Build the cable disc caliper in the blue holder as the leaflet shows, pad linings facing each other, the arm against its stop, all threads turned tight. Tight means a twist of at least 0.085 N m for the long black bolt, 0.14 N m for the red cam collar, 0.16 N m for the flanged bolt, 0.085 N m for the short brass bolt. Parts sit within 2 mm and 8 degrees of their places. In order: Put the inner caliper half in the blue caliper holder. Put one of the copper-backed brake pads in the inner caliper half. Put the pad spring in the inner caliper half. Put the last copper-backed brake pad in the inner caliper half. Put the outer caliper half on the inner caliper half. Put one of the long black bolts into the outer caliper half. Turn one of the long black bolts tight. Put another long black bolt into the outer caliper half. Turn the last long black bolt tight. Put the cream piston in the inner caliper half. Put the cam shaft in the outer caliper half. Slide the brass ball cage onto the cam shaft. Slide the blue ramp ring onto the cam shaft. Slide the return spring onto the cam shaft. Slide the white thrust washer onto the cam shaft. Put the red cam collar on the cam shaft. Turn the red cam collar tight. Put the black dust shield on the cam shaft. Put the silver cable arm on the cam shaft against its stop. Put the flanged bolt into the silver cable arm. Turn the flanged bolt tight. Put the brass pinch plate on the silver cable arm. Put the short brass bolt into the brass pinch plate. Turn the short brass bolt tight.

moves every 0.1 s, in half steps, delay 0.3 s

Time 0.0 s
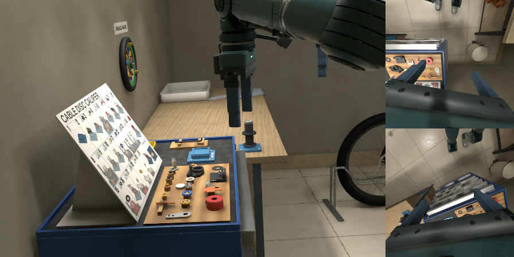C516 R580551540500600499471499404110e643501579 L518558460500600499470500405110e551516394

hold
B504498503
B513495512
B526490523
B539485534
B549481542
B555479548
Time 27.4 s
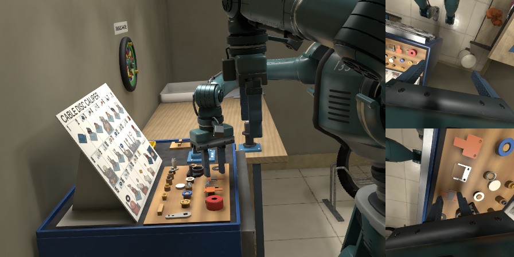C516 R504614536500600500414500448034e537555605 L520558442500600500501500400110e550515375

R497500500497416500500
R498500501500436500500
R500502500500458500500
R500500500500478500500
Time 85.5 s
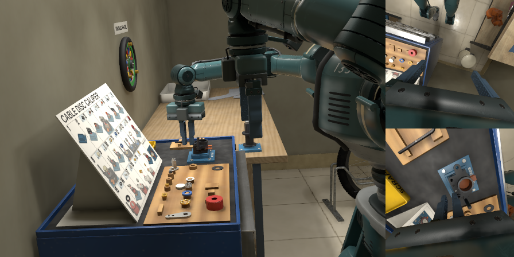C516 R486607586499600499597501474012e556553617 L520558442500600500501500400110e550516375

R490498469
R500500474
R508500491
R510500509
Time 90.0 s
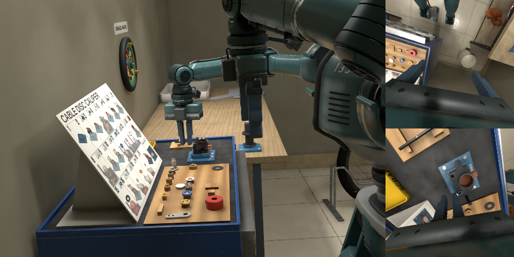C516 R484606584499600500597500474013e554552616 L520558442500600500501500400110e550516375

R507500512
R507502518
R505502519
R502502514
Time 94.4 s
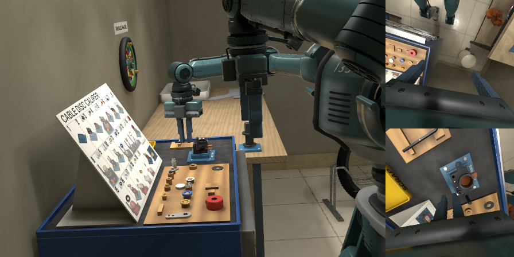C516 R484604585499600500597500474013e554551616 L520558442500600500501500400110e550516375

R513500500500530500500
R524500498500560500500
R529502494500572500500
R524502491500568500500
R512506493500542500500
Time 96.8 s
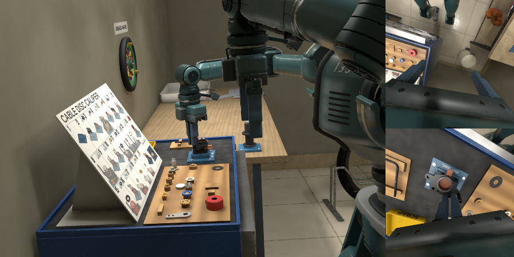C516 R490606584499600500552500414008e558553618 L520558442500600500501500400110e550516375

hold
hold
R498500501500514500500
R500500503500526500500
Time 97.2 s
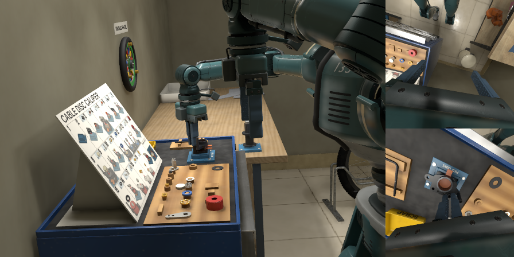C516 R490606584499600499557500418008e558553618 L520558442500600500501500400110e550516375

R501500502500518500500
hold
R500500500500502500500
hold
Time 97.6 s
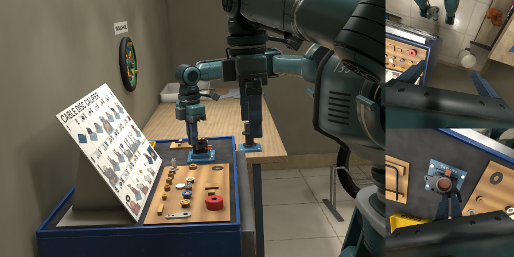C516 R489606584499600499548500412008e558553618 L520558442500600500501500400110e550516375

hold
R501500502500506500500
R501500502500510500500
hold
hold
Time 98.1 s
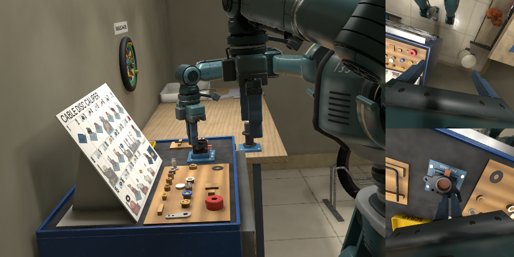C516 R489606584499600499547500412008e558553618 L520558442500600500501500400110e550516375

hold
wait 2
R500500500500506500500
R500500500500510500500
R500500500500508500500
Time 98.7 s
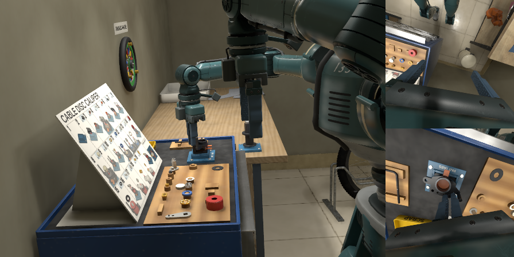C516 R489606584499600499544500410008e558553618 L520558442500600500501500400110e550516375

hold
hold
hold
hold
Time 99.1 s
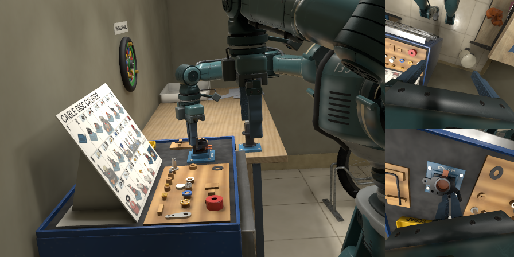C516 R489606584499600499539500408008e558553618 L520558442500600500501500400110e550516375

R500500500500506500500
R501500502500510500500
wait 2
R500500500
hold
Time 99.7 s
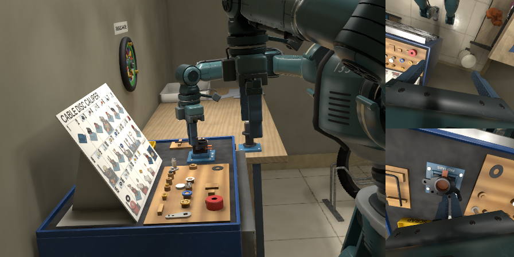C516 R489606584499600499536500407008e558553618 L520558442500600500501500400110e550516375

hold
R500500500502506499500
R501500502502508499500
R500500500500506500500
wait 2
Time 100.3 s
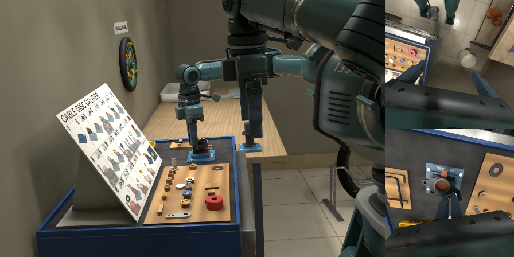C516 R489607584499600500533500406008e558553618 L520558442500600500501500400110e550516375

R500500500500502500500
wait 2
R500500500500502500510
R500500500500500500505
R500500500500500500500
hold
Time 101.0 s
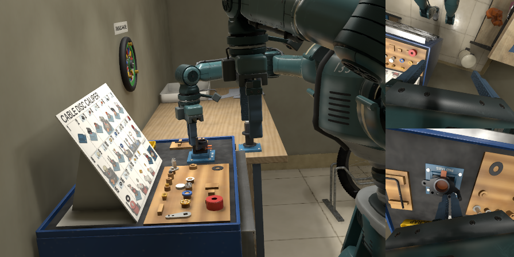C516 R489606584499600500532500405008e558553618 L520558442500600500501500400110e550516375

hold
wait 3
R500478500
R499456496
R491448479500506500500
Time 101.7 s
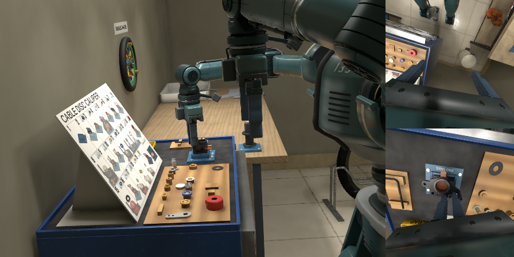C516 R489607584499600500531500405013e558553618 L520558442500600500501500400110e550516375

R480456454500512500500e463482484 Le500500500
R466476422500518500500
R456498397500524500504
R452510383500528500500
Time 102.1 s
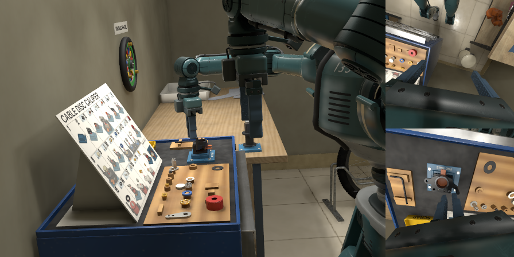C516 R489599582499600500530500405013e556552617 L521558442500600500501500400110e550516375

R454512385500528500500
R457510395500526500500
R464508413498522501500e441500442
R474516441498516501500e464502460
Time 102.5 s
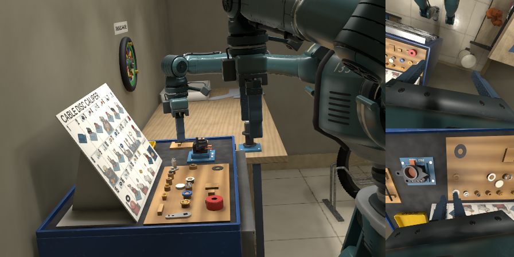C516 R481597562499600500514500401017e541551608 L520558442500600500501500400110e550516375

R486526467500508500500e481506477
R494534487500504500500
R497536497
R501538502
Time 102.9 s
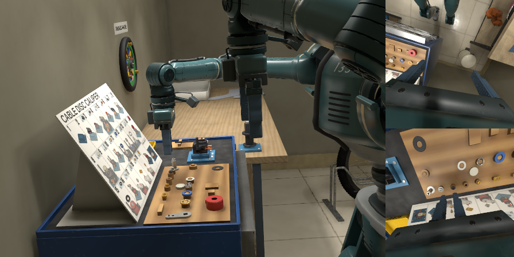C516 R473599543500600500497500400017e528551596 L520558442500600500501500400110e550516375

R501534502
R500522500
hold
hold
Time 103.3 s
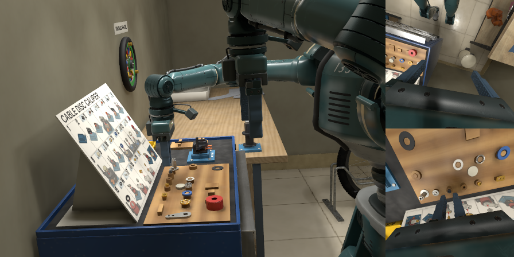C516 R472607542500600500495500400017e527554595 L520558442500600500501500400110e550516375

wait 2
R501502502500498500500
R503506500
R503512500
R500512500
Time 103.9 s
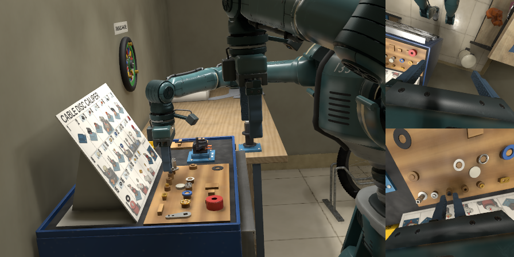C516 R472610542500600500495500400017e527556595 L520558442500600500501500400110e550516375

hold
hold
R500500500499500498483
hold
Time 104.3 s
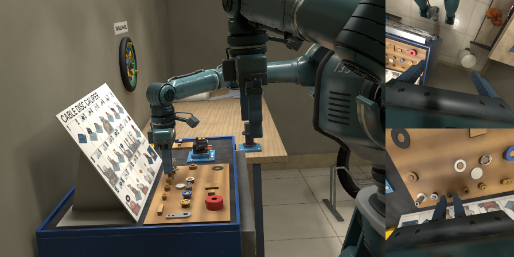C516 R473612542500600500496500400017e527556595 L520558442500600500501500400110e550516375

hold
hold
hold
hold
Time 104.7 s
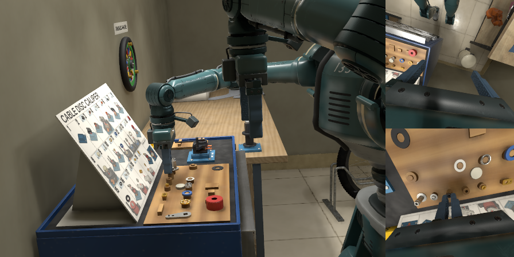C516 R472612542500600499496499400008e527557595 L520558442500600500501500400110e550516375

R500478500
R500450500
R501426502
R503422510e505464506 Le498500501
R516440547e524472529
R529466588500502500500e553488557
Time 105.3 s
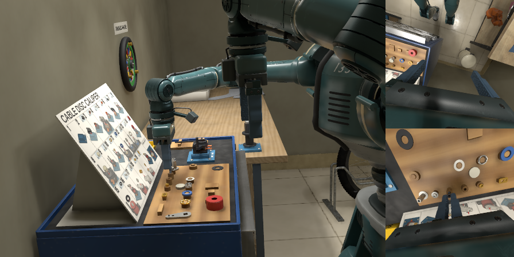C516 R473607542500600499496499400008e527555595 L520558442500600500501500400110e550516375

R538484614e570496569
R541488622500502500500e579496567
R541488622500502500500e581500560
R540488620502504499500e578502550
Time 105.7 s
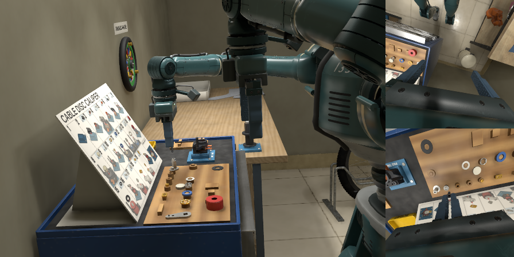C516 R476595551500600499496499400008e533550601 L520559442500600500501500400110e550516375

R538490614e572498539
R533494600
R523506572500502500500
R515518543
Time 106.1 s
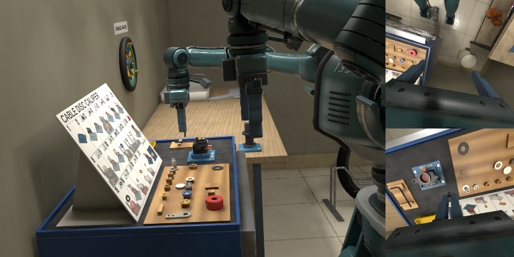C516 R484592578500600499494499400008e550549614 L520558442500600500501500400110e550516375

R507530520
R502536506
R500540500
R500534500
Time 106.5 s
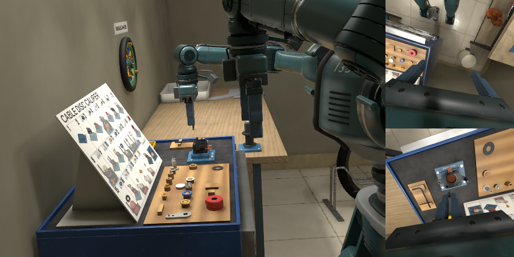C516 R489593594500600499493499400008e560550619 L521558442500600500501500400110e550516375

R500522500
hold
hold
hold
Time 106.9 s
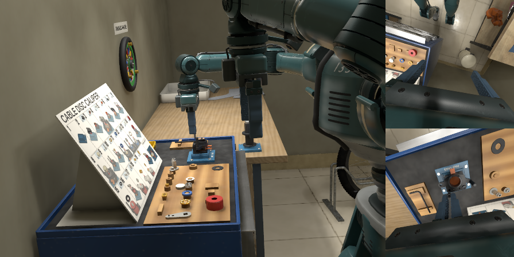C516 R490601594500600499492499400008e561551619 L520558442500600500501500400110e550516375

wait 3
R502502499
R502508499
R501510502
R501510502
R500510500
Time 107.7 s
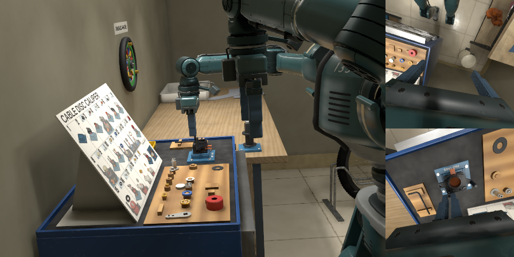C516 R490602594500600499492499400008e562552619 L520558442500600500501500400110e550516375

R500510500
R500510500
R500508500
R500506500
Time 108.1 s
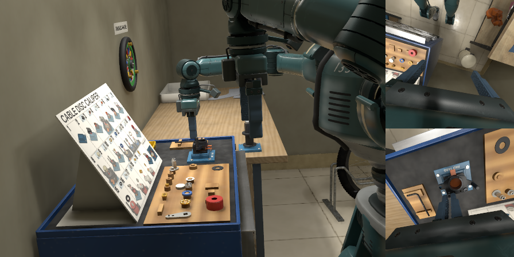C516 R490604594500600499492499400008e562552619 L520558442500600500501500400110e550516375

hold
hold
hold
hold
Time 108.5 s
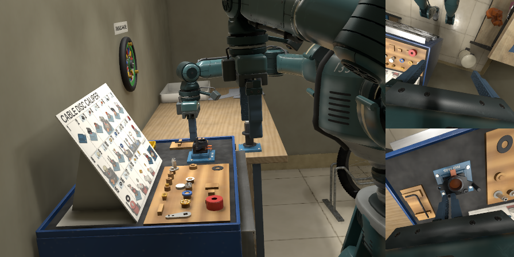C516 R490606594500600499492499400008e562553619 L520558442500600500501500400110e550516375

hold
R500500500502500499510
R500500500502500499505
hold
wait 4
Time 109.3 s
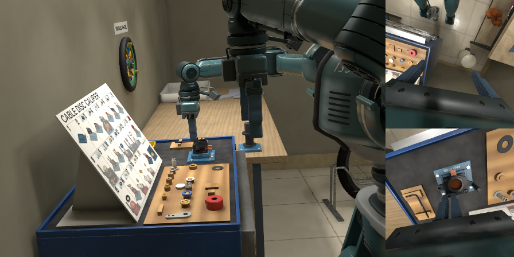C516 R490606594500600500492500400008e561553619 L520558442500600500501500400110e550516375

hold
R500492500
R500486503
R501488523500496503500
R500496541500494503500
R501506533500494500500
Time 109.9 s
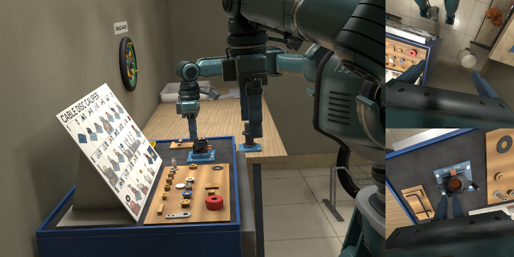C516 R490605594500600500492500400013e561552619 L520558442500600500501500400110e550516375

R499512511
R498514501
R499512498
R501508494
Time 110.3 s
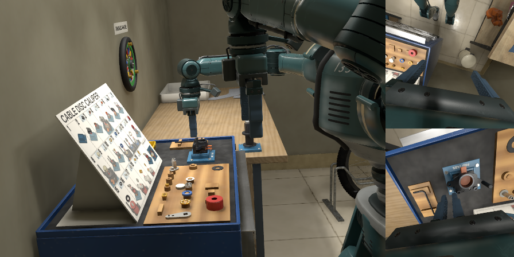C516 R490605600500600499496499400013e564552620 L521558442500600500501500400110e550516375

R501504492
R506500492
R512500495
R517500496
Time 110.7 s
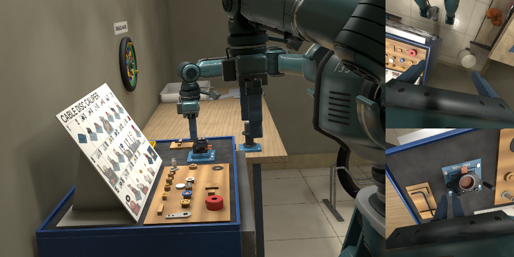C516 R490607600500600500496500400013e563553620 L520558442500600500501500400110e550516375

R517500496
R513500500
R502500506
R485500507
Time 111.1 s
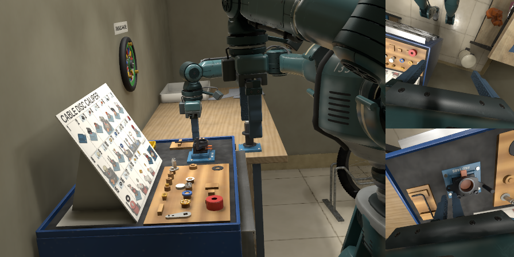C516 R492607599499600500496500400012e565553621 L520558442500600500501500400110e550516375

R470500504
R475500495
R492500491
R509500492
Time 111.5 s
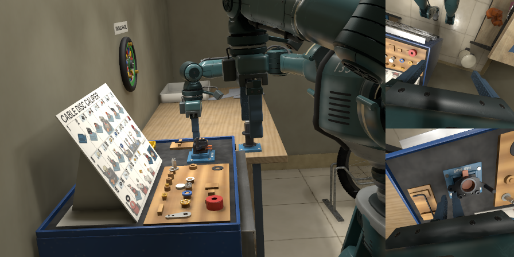C516 R491607600500600499496499400013e565553621 L521558442500600500501500400110e550516375

R523500496
R530502496
R529500494
R518500500
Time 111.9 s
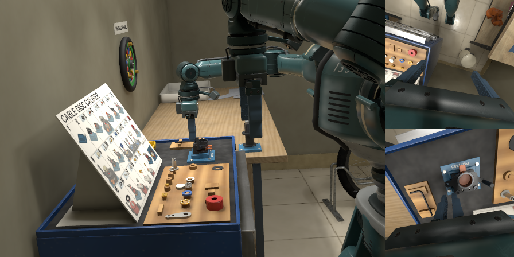C516 R489606599499600500496500400012e563553620 L520558442500600500501500400110e550516375

R506502508
R481502508
R461502504e467496491
R471500496
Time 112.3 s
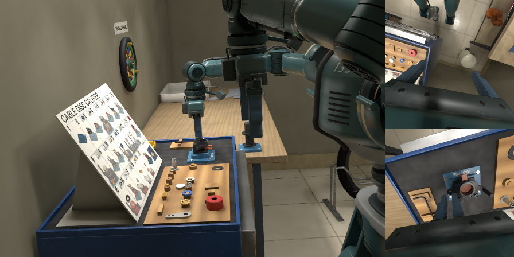C516 R494606599499600500496500400013e567553621 L520558442500600500501500400110e550516375

R490498491
R511500494
R522500498
R530502496
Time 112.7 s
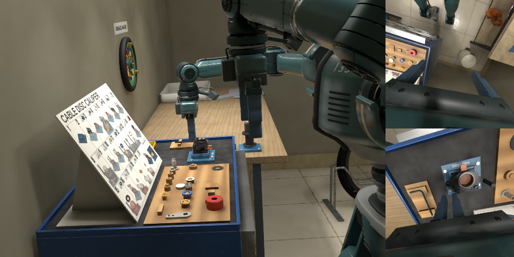C516 R488607599500600499496499400013e562552620 L520558442500600500501500400110e550516375

R529500494500500500500
R520500502
R505500506
R482500507
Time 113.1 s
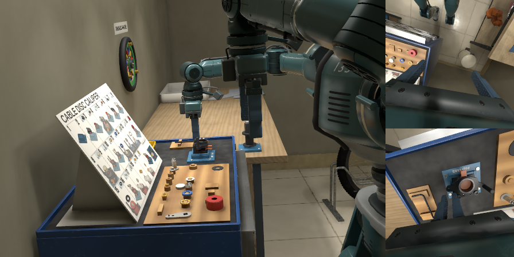C516 R492607599499600500496500400012e565552621 L520558442501600500501500400110e550516375

R461500504
R469502497
R490500491
R511500494
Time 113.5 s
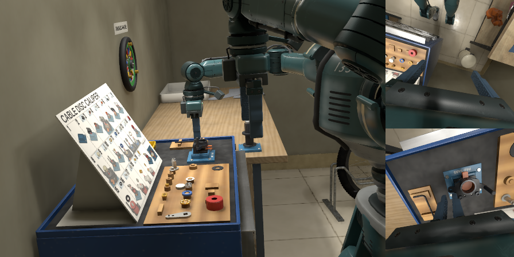C516 R491606600499600500496500400013e566552621 L521558442500600500501500400110e550516375

R523498496
R530502496
R527502495
R520502502
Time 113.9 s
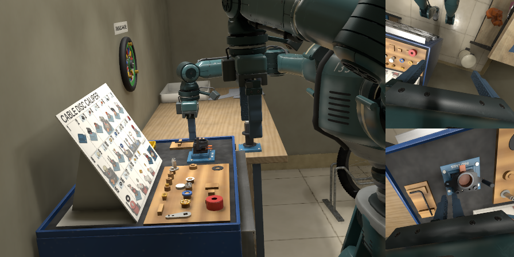C516 R489606599499600500496500400012e563552620 L520558442500600500501500400110e550516375

R508500506
R482500507
R461500504
R469502497
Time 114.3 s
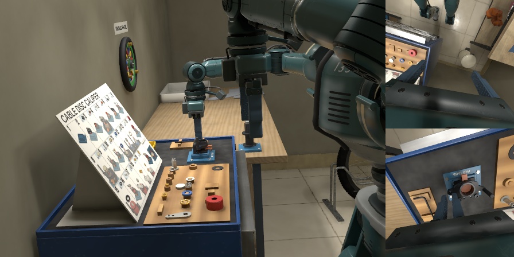C516 R494607599499600500496500400013e567552621 L520558442500600500501500400110e550516375

R488500492
R509500492
R522500495
R530502496
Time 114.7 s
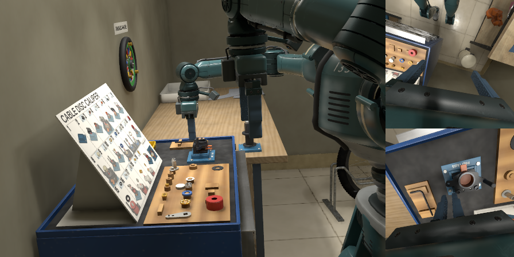C516 R488607600500600500496500400013e563553620 L520558442501600500501500400110e550516375

R530500496
R520500502
R505500506
R480500507
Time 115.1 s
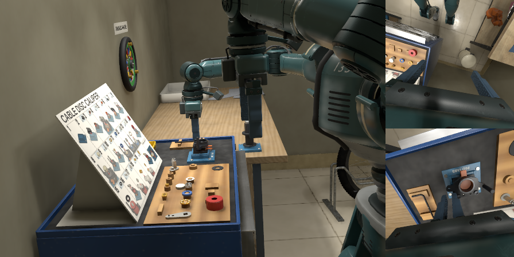C516 R492607599499600500496500400012e565553621 L520558442500600500501500400110e550516375

R461500504
R469500497
R491500492
R509500492
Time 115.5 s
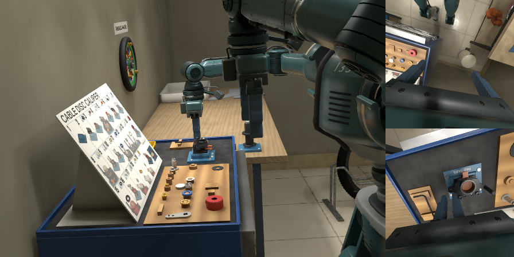C516 R491607600499600500496500400013e566553621 L521558442500600500501500400110e550516375

R522500495
R530502496
R530502496
R521502501
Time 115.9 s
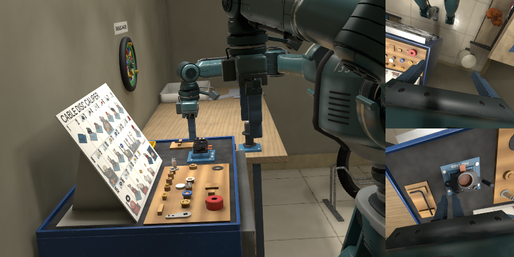C516 R489606599499600500496500400012e563553620 L520558442500600500501500400110e550516375

R509502505
R502500506
hold
hold
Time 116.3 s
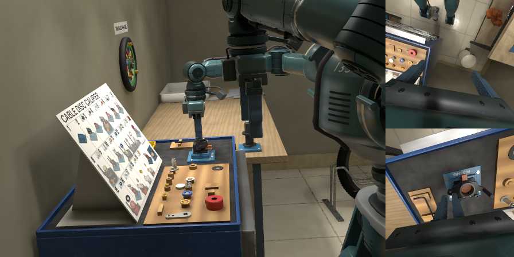C516 R494607599499600500496500400013e567553621 L520558442500600500501500400110e550516375

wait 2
R477500501
R459502500
R468502496e470496492
R491500492
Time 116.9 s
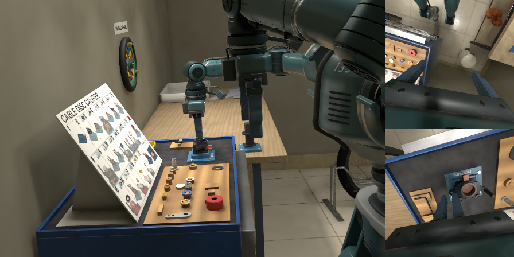C516 R494607600499600500496500400013e568553621 L520558442500600500501500400110e550516375

R512498493
R523500496
R530502496
R529502494
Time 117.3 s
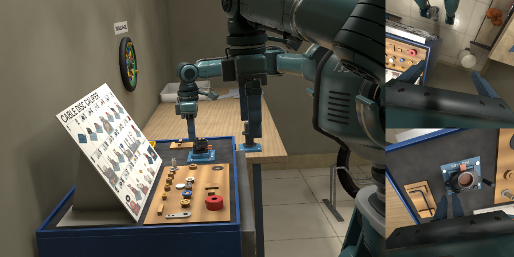C516 R488607599500600500496500400013e562552620 L520558442500600500501500400110e550516375

R520500499
R507500505
R482500507
R463502505
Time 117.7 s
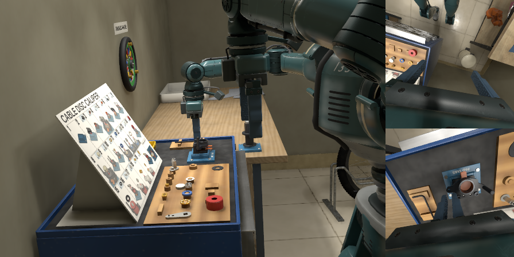C516 R493607599499600500496500400012e567552621 L520558442500600500501500400110e550516375

R469502497
R490500491
R509498492
R523500496
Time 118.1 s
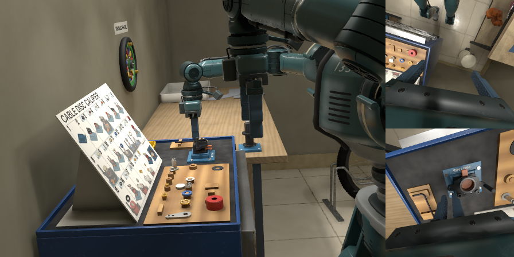C516 R490607600499600500496500400013e564552620 L521558442500600500501500400110e550516375

R530502496
R532504494
R524506501
R512506505
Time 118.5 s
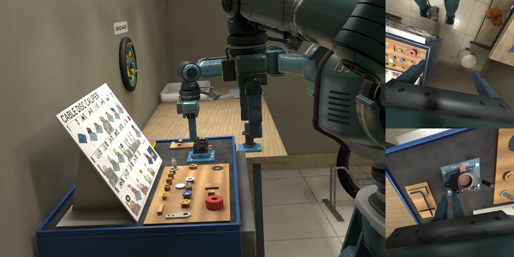C516 R490606599498600500496500400012e564552620 L520558442501600500501500400110e550516375

R482502507
R463500502
R469500497
R491500492
